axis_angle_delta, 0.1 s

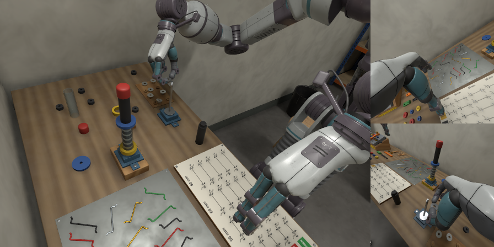R 487 -387 155, -12 32 -94, 94 35 0, 8, tips 24 37 133, 27 75 136, 9 55 79. L 584 143 255, 0 0 -100, -100 0 0, 119, tips 21 13 152, 30 -130 154, 6 -130 154. Base. Camera 874 216 644, -46 -56 -69, -83 55 11

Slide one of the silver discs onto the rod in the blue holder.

right position: 0.8 1.1 2.2; rotation: 0.10 -0.03 -0.99 1.2; gripper: 0.0; thumb: 0.1 1.0 -0.5; index: 0.2 -1.1 -0.6
left position: 0.0 0.0 0.0; rotation: -0.68 -0.70 0.22 0.1
base: 0.0 0.0 0.0
